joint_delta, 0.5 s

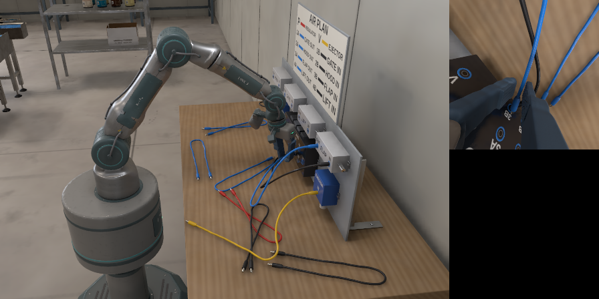R joints -7 29 97 3 41 -42, 636 84 872, 20 6 -98, -72 68 -11, 16. Torso joints 50. Base. Camera 414 -1222 1663, 0 87 -50, 100 -1 -1

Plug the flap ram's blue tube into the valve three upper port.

R499500500493497510484 B500500500
